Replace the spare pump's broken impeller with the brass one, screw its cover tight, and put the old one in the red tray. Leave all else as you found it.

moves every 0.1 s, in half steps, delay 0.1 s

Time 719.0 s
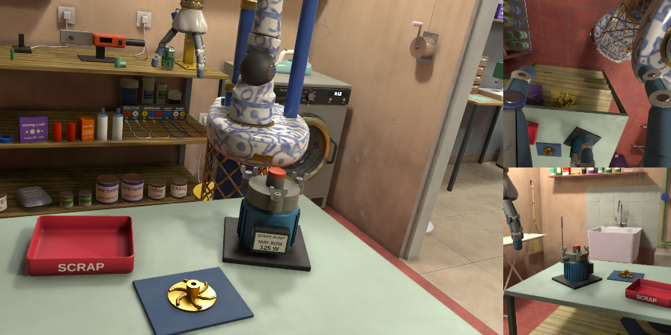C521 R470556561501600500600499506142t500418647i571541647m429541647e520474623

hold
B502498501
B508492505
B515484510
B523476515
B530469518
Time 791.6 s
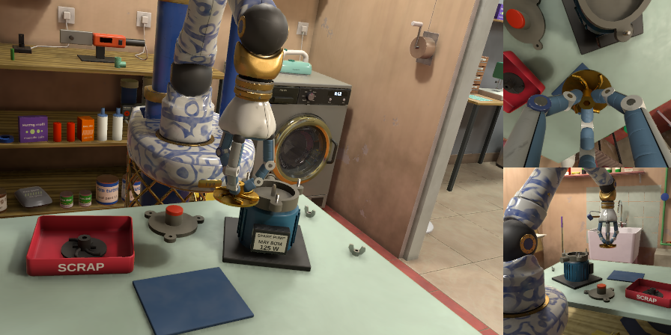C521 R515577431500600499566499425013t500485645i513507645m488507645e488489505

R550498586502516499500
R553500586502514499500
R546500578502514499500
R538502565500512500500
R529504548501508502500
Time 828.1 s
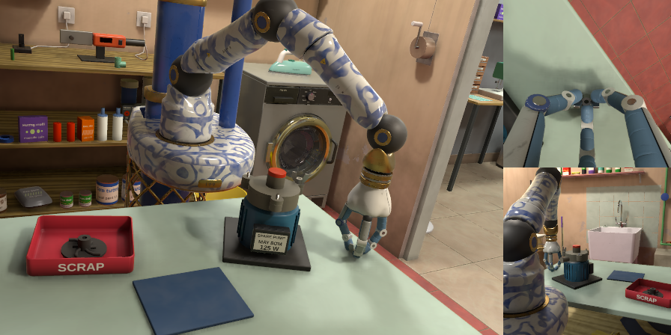C521 R579619460500600500574500432011t500486645i511505644m488507645e520513497

Ri493497497
hold
R500492500
R500484500i494498497
R500476500500496500500
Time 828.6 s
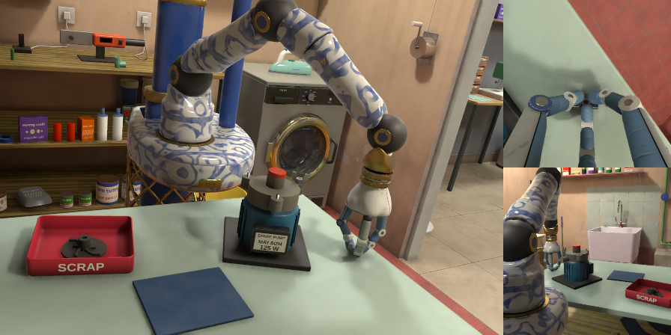C521 R579618460500600500574500432010t500486645i510505644m488507645e520512497

R500468500500490500500
R497454500500480500500
R494440499501468502500
R490422498501458502500
R486410496500450500500e461468503
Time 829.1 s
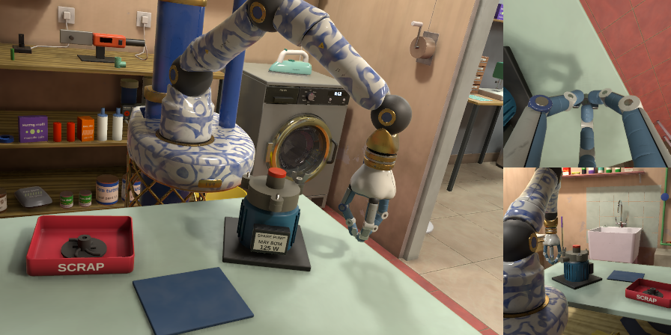C521 R578606460500600500586500448010t500486645i510505644m488507645e515506499

R478404492500446500500
R467408488501444502500
R456414484501444502500
R442424480500446503500
R428440476500446503500
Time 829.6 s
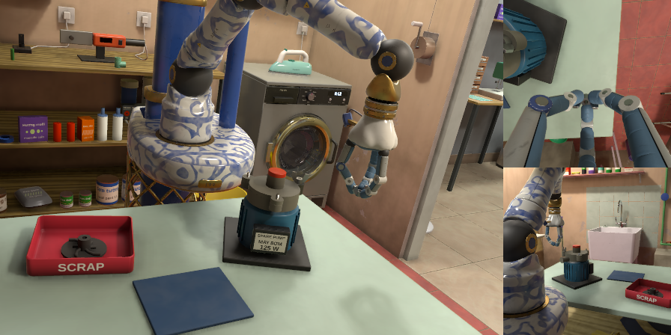C521 R569581457501600500600499498010t500486645i510505644m488507645e502496501

R419454471501444502500
R412470466503444503500
R410486466503444503500
R408498467501444502500
R409506469501446502500
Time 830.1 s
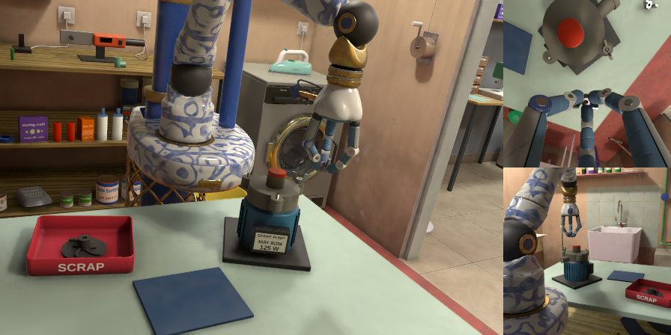C521 R546572449500600500587500550010t500486645i510505644m488507645e486490502

R426518473501454502500
R447530479501462502500
R470532489500472503500
R488528495498480501500
R497518500
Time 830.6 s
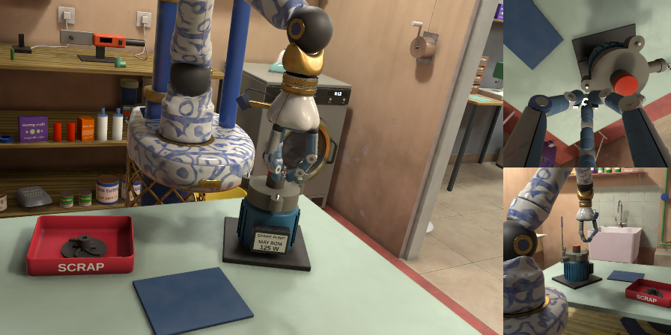C521 R531578443500600500563500578010t500486645i510505644m488507645e478491500

R500506500500498500500
hold
R500498500
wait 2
R500510503e493504495
R502518506i494499498m509493495
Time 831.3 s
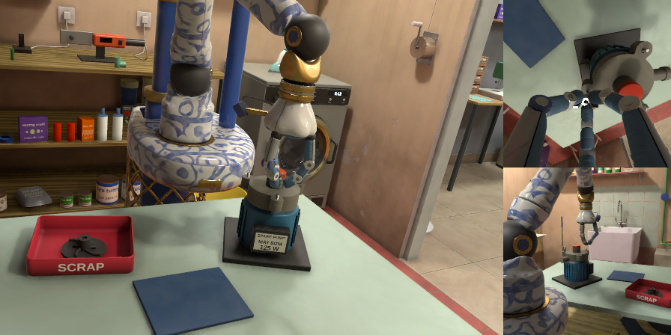C521 R531580443500600500561500579010t500486645i510505644m488507645e478492499

R503516503
R501510502
R500508500
R500506500
R500504500
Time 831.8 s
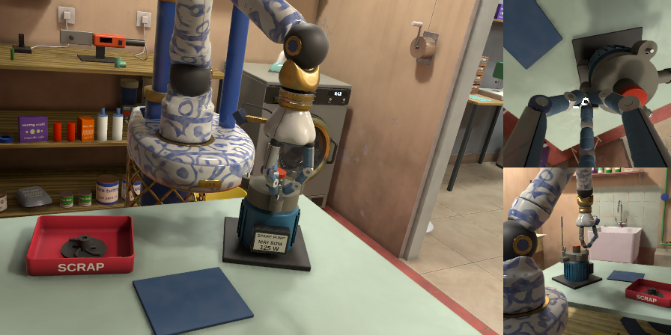C521 R531584444500600500561500579010t500486645i510505645m488507646e478492498

R500506500
R500506500
R501506502500508500500
R501504502499546498500
R503502500499586498500
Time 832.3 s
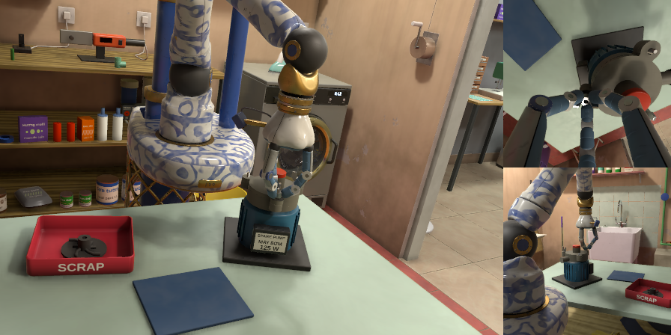C521 R531585444500600500567500574010t500486645i510504645m489507645e479492499

R503502500499604498500
R503502500499608498500
R503500500499610498500
R503500500500602500500
R501500502500562500500
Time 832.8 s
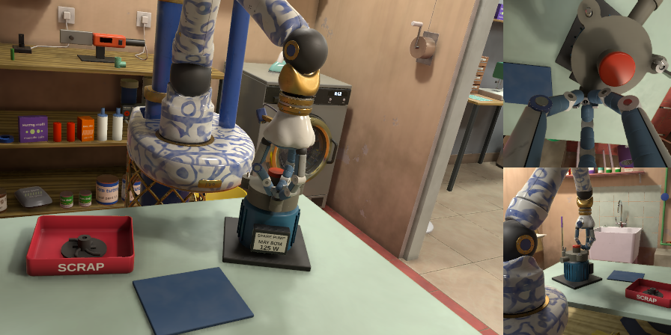C521 R532585444500600500599500486010t500486645i510504645m489507645e485490503

R501500502500522500500
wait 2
R500500500t500505497i496500498m506494496
R499500498t500502499i499500499m502498499
R500498497t500499500i501500500m499500500
R502496499t500499500i501501500m499501500
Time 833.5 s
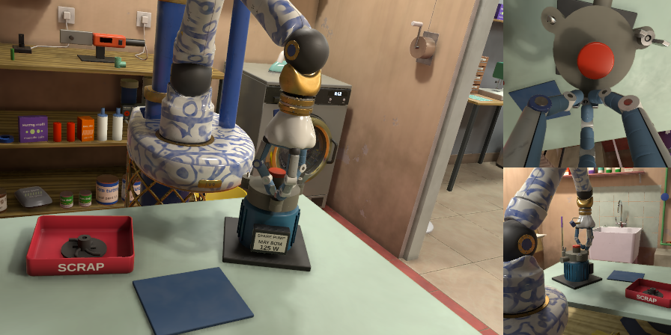C521 R532585443500600500595500468012t500485646i511504645m488507646e486490503

R509496505t500498500i501501500m498501500
R519496510t500498500i502502500m498501500
R529496510t500495500i506504501m495503500
R536498506t500489500i511508502m491505501
R536500499t500488500m491505501
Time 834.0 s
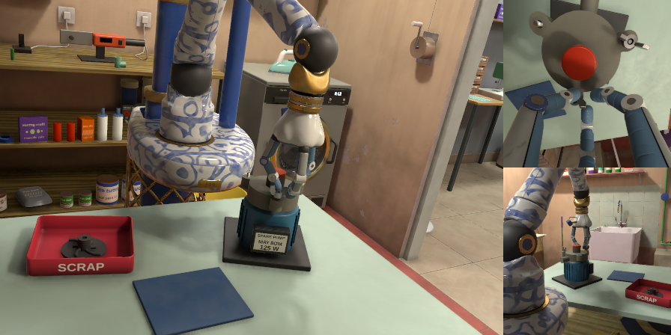C521 R538584445500600500595500468025t500477646i517508646m482510646e488491503

R534500490t500494501i507505501
R523500478t500499500i503503500
R513500469t500502500i502502500
R498498466
R485500469
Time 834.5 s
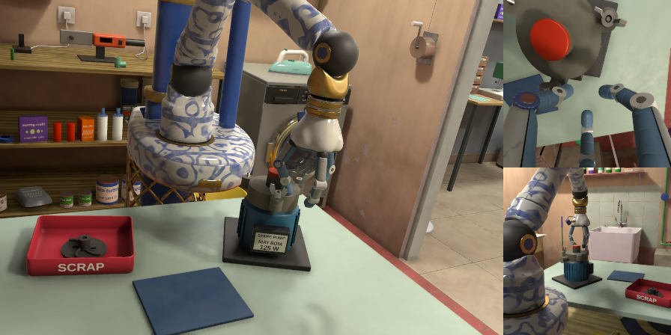C521 R543584439500600500595501468040t500471647i524514646m476514647e492495498

R472500479t500502500
R464502491
R464502506t500498501
R468502521t500496501
R483500532t500495501
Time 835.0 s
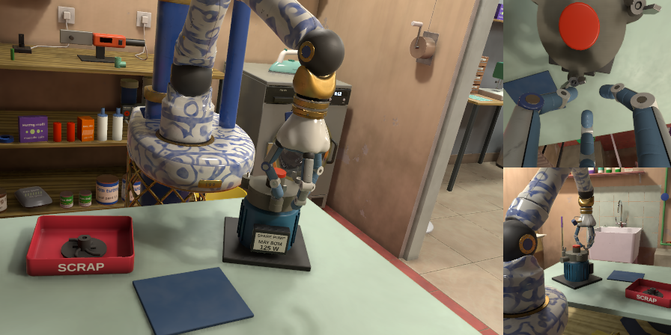C521 R535584438500600500595500468037t500476646i524514647m476514647e488493499

R498500538t500494502
R514502533t500495501
R528500524
R535500510
R536500496t500503499
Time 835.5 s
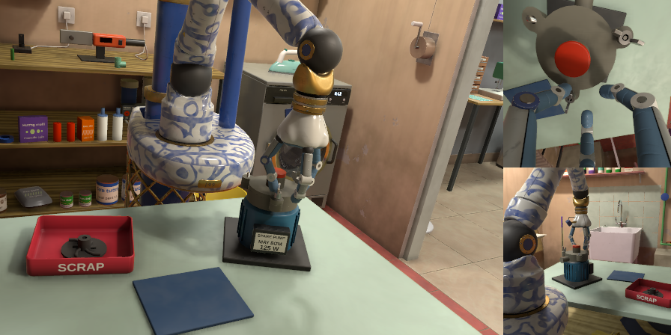C521 R539584445500600500595500468043t500467648i524514647m476514647e489491502

R528500480t500505499
R515500467t500506499
R498500466t500507499
R483500470
R471500480t500503499
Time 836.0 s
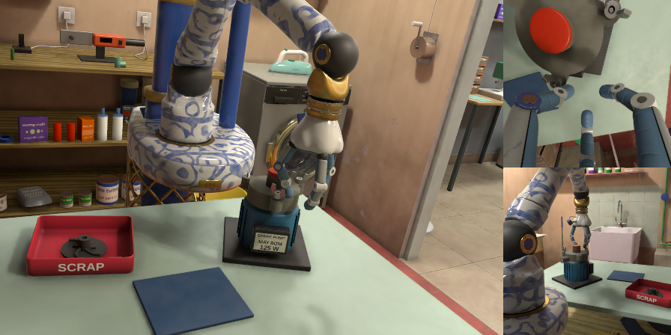C521 R542584438500600500595500468038t500474646i524514647m476514647e492496497

R464502491
R465502508
R469502523t500496501
R483500532t500494502
R499500537t500493502
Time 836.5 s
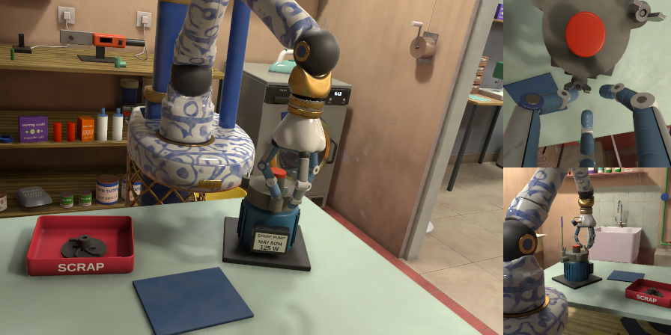C521 R534584440500600500595500468037t500476645i524514647m476514647e488492500

R516502536t500494502
R530502527t500497501
R535502510
R533500493
R526500478t500504499
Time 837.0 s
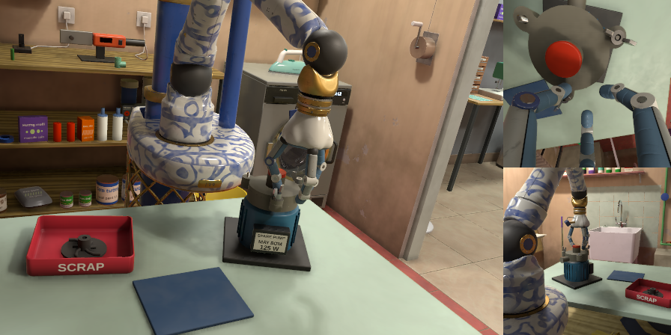C521 R541585444499600500595501468043t500467648i524514647m476514647e491492501

R516500469t500506499
R498500466t500506498
R483500470t500505498
R471500480t500503499e480502491
R464502494
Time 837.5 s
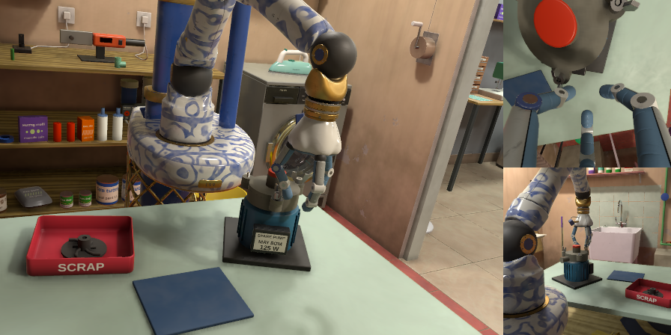C521 R540584437500600500595500468037t500475645i524514647m476514647e491496496

R464502509
R472500523t500496501
R485500533t500494502
R498500538t500493502
R515502534t500493502
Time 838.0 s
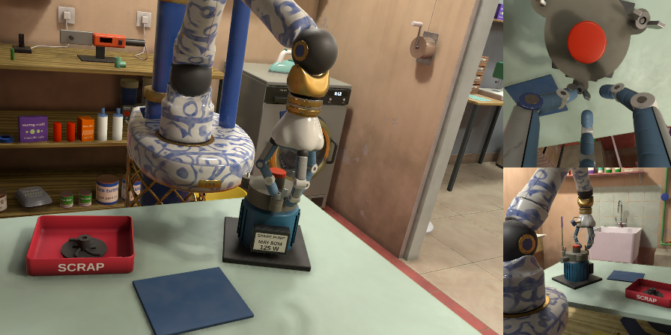C521 R535584442500600500595500468039t500473646i524514647m476514647e487491501

R530502527
R536502509
R533500493t500503500
R525500480t500505499
R514500470t500506499
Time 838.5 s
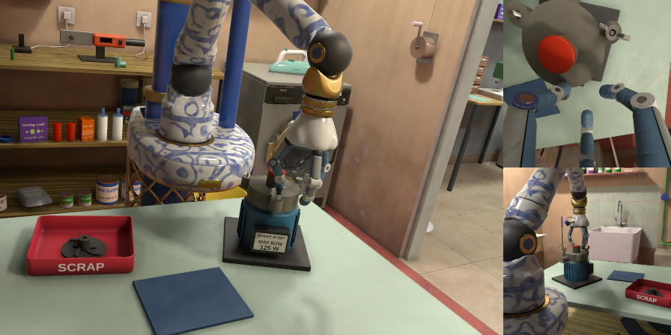C521 R542585443499600500595501468043t500467648i524514647m476514647e491494499

R498498466t500507498
R483500467
R471500480t500503499
R465500495
R465500511
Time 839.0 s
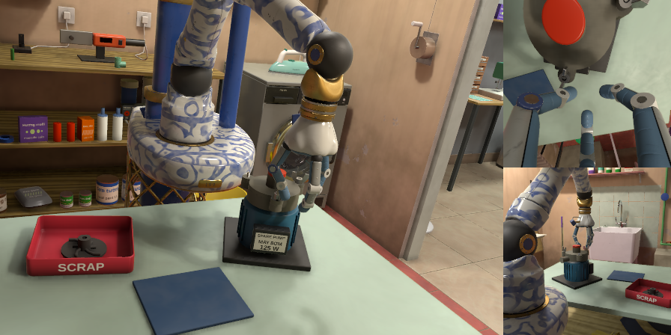C521 R538585437500600500595500468036t500477645i524514647m476514647e489495497

R471502524t500496501
R485500533t500494502
R495500535t500493502
R496502527t500493502
R490500513
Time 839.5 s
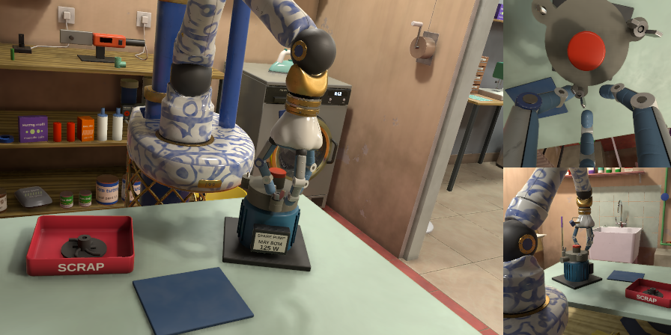C521 R534585443500600500595500468041t500471647i524514647m476514647e487491502

R487502503
R486504499t500501500
R490502498t500502500
hold
hold
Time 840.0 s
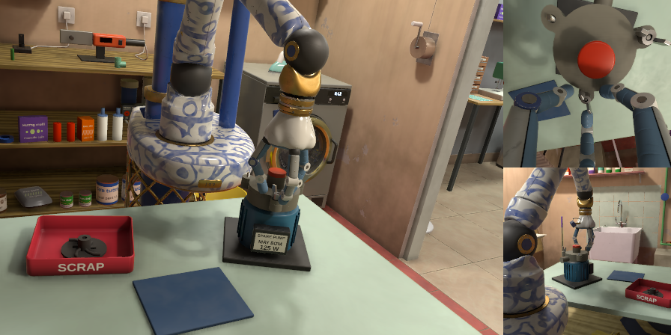C521 R532585443500600500595500468040t500471647i524514647m476514647e485490502

hold
R497500500500514500500t500507500i495497500m505497500
R495502497500524500500t500512500i490495500m510494500
R496500498500518500500t500513500i490494500m511494500
Rt500503499i497498499m503498499
Rt500507497i492495496m508495496
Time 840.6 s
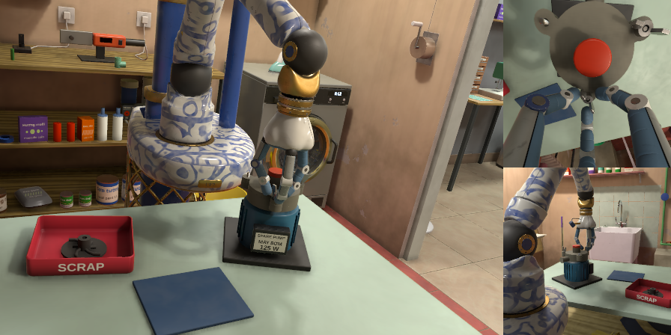C521 R531585443500600500590500457019t500484647i516509647m485509647e486490503

R500500500t500502500i497498500m502499500
Rt500504499i496498499m504498499
R500500500500506500500t500506498i493496497m507496497
R500500500499542498500t500508496i490494494m510495494
R501500502499580498500
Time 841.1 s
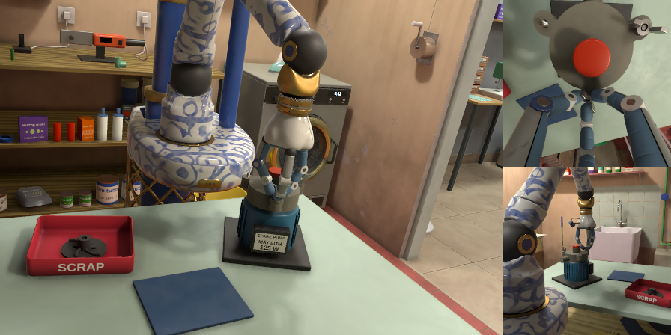C521 R531585443500600500587500451010t500487646i513507645m490505645e486490503

R500500503499596498500t500508496i489494495m508496496
R501500502499598498500t500506497i492496496m505498498
R503500503500598500500t500504498i495498498m501501500
R503500503500598500500i495497498
R501500502499598498500
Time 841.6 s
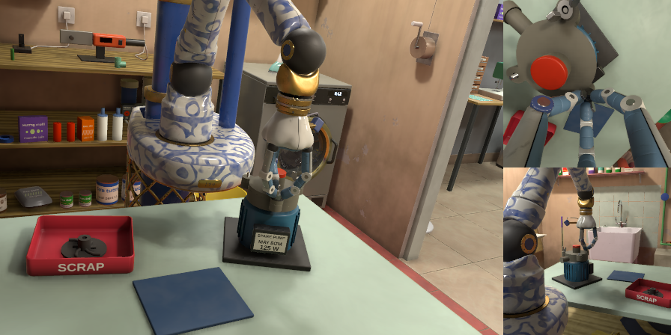C521 R531585443500600500515500401009t500488645i512507645m490504644e491489506

R503500500499600498500
R503500500500600500500t500503499m503499499
R503500500500598500500
R503500500499598498500
R504500499499598498500
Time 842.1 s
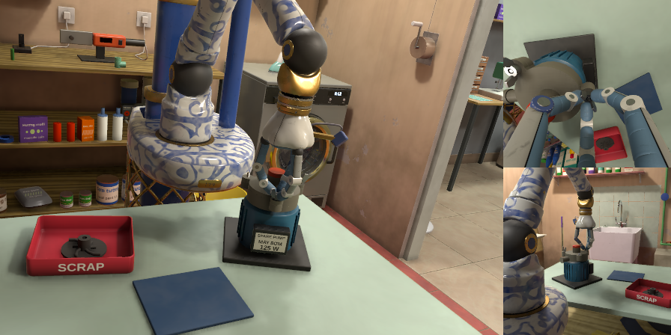C521 R531585444500600500428500430009t500487646i513507646m491505644e496488509

R504502499499600498500
R503502497499592498500
R502500496500558500500
hold
hold
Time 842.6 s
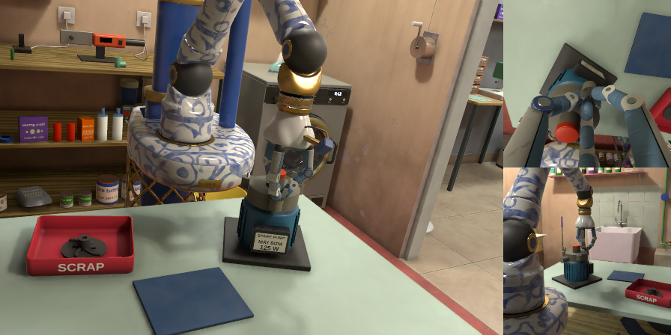C521 R531585444500600500400500495009t500488646i517506647m493504643e500488511

hold
R499500493500478500500t500502499i492498497
R499500493500456500500t500497500i496501498m495503502
R501500494500448500500t500491501i502504500m489506503e485500491
R501498494500450500500t500489501i505504500m488507503
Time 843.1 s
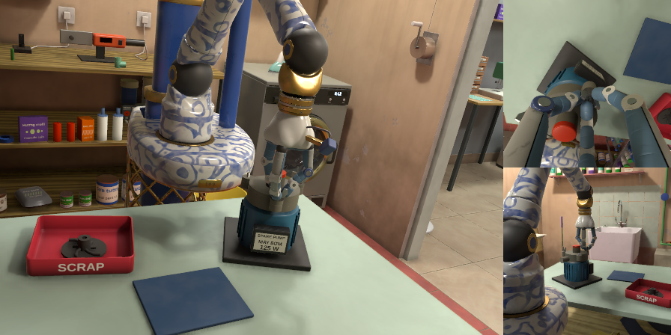C521 R531585444500600500403500475011t500487646i515508646m491505644e498488510

R500500497500470500500t500490501i505504501
R500500500500490500500i503502500
Rt500499500i501501500
Rt500501500
R500496500t500503500i499499500m501500500
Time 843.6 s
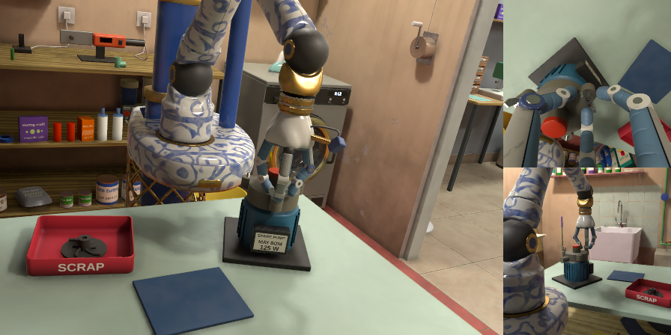C521 R531585443500600500410500457031t500476647i520512646m480511647e497488509

R500476500t500504499i496498499m505498499
R501454504t500502500i499499500m501500500
R501436520500504500500
R506430539500508500500
R511446566500510500500
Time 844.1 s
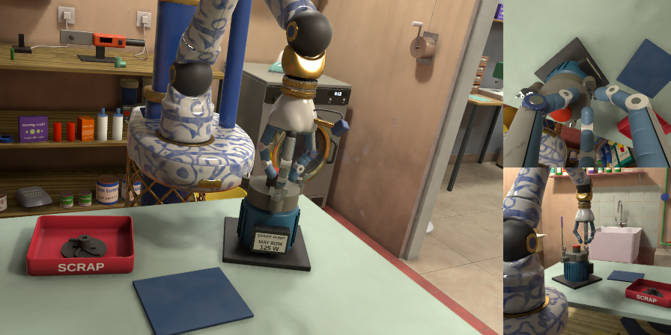C521 R532574446500600500409500459026t500479647i518510646m482511646e495484516

R514470587500512500500
R516488595500512500500
R516498598502510499500
R516504598503510500500
R518508597501512502500
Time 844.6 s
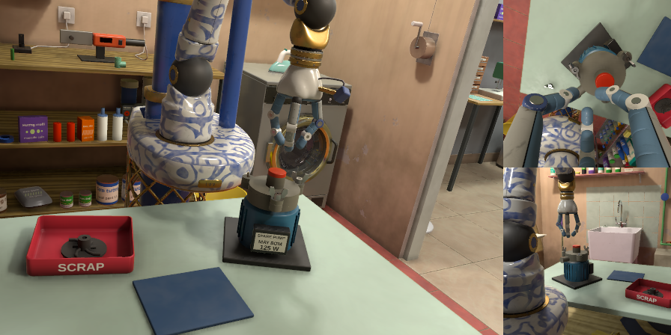C521 R536568471500600499405500469026t500479647i518510646m482511646e488477534

R518520594501512502500
R515536591502510499500
R515552581502510499500
R512566568502510499500
R510580554502510499500
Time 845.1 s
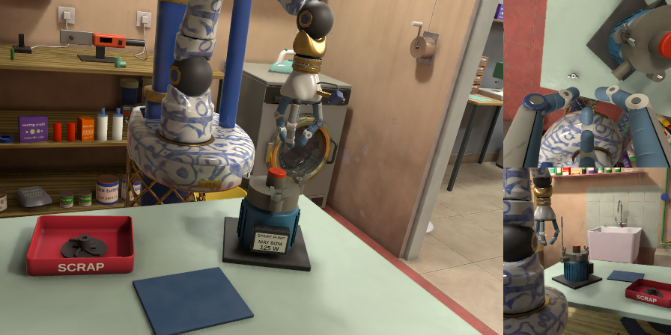C521 R540578495500600499402500479027t500479647i518510646m482511646e486475541

R507590541502512499500
R506592526502512499500
R504590515500510500500
R502576509500508500500
R501556504
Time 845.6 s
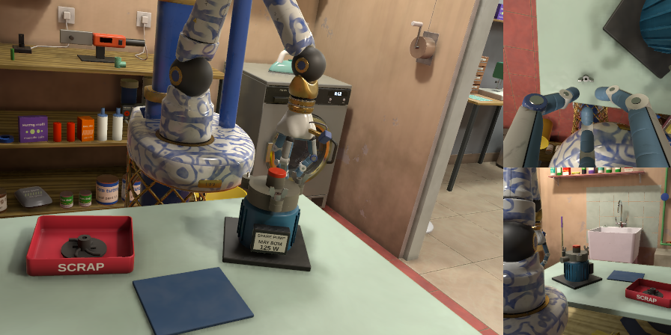C521 R542603504499600500401499490027t500479647i518510646m482511646e498479533

R498528501500502497500
R498508501
R500500500
hold
hold
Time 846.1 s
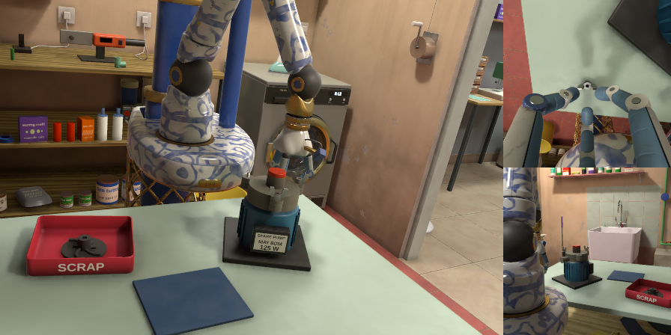C521 R542608504500600500400500491027t500479647i518510646m482511646e500480531

hold
R500520497
R502540496
R503542497
R500534500
R498526501
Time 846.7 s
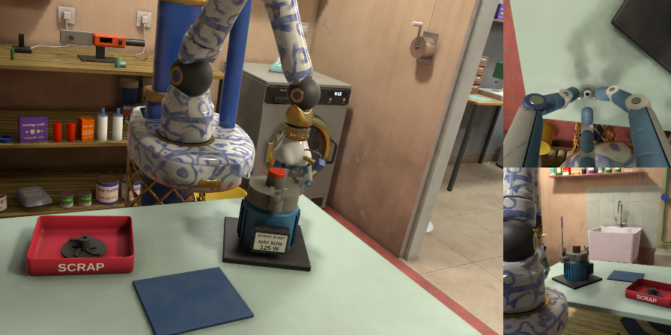C521 R542616504500600500400500491027t500479647i518510646m482511646e506484526

R500518500
R500508500
R500502500500498500500
hold
Rt500499500
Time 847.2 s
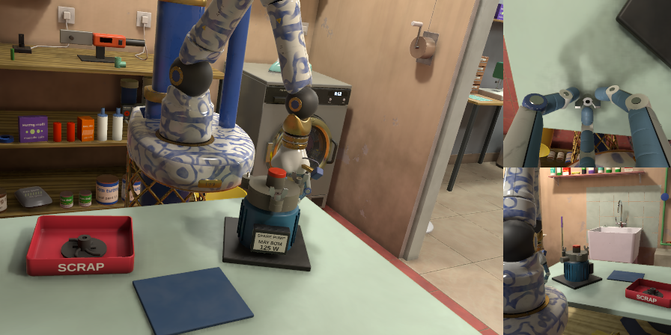C521 R542619504500600500400500491026t500479647i518510646m481511646e508485525

Rt500503500i498499500m502499500
Rt500505500i493496500m507496500
Ri492495500m508495500
Rt500505500i496498500m504497500
Rt500505500i496498500m504498500
Rt500501499i498499499m502499499
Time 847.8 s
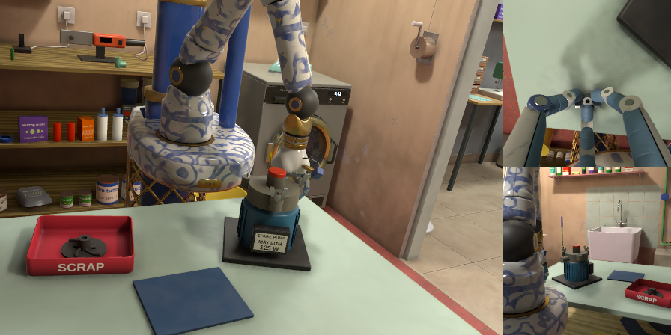C521 R542619504500600500400500491014t500485647i513507647m487508647e508485525

Rt500503498i493497497m507496497
Rt500506497i489495494m511494494
Rt500507497i489495494m512493494
hold
R500498500t500505497i490497495m511494494
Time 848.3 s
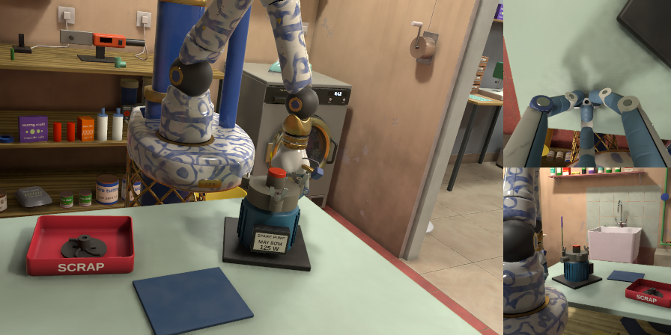C521 R542619504500600500400500491010t500487646i511505646m488507646e508485525

R500492500
R500486500m512494493
R499476498500494500500
R499464498500484500500
R497448497498466501500m511495494
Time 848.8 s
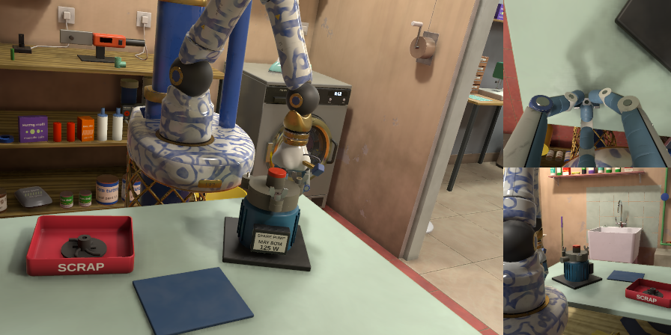C521 R542615504500600500401500487010t500487645i511505646m488507646e504483527

R495432494498450501500
R489416486501434502500
R482408476501422502500
R475410461501418502500
R465420448501418502500
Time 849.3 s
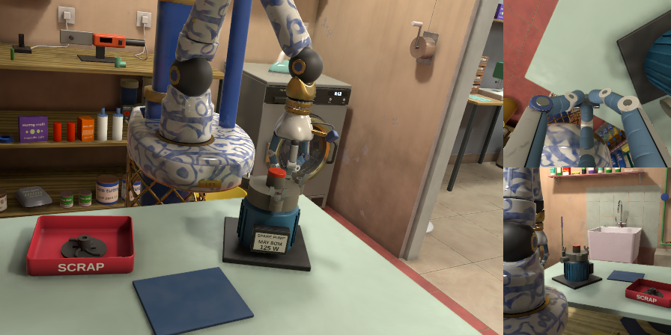C521 R539594499500600499425500434010t500487645i511505646m488507646e488476537

R457436432501418502500
R452452423500418503500i490498495m512494494
R448470415500416503500
R446486415500418503500
R452496423501428502500
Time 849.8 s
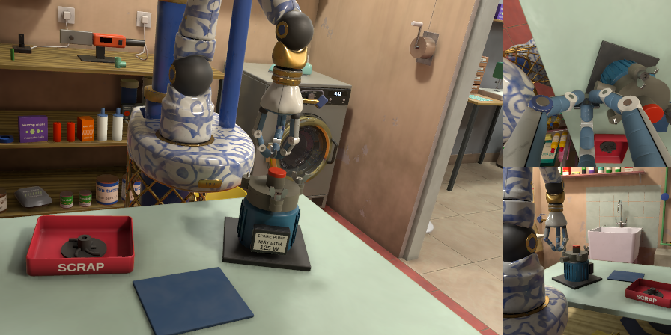C521 R527580479500600500494500400010t500487645i510505646m488507646e484476535

R459500438501442502500
R470500455498456501500
R479498468498470501500
R489500483498484501500
hold
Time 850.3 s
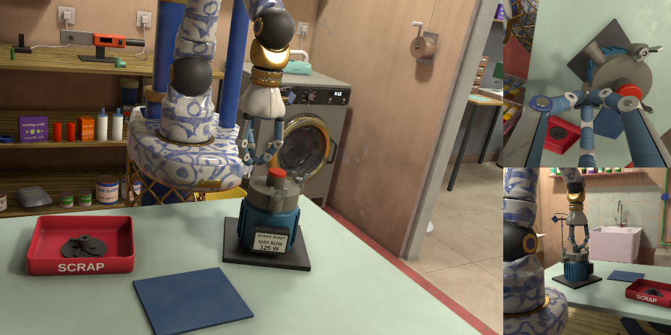C521 R518579466500600500537500407010t500487645i510505645m488507646e484477528

Rt500504498i490499495m512494493
hold
hold
R500510500
R500518500
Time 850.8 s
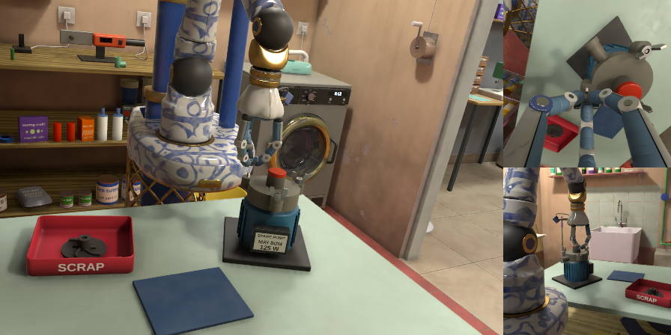C521 R518580465500600500538500408010t500487645i510505645m487507646e484477528

R499516498
R500510500
R500508500
R500506500
R500506500
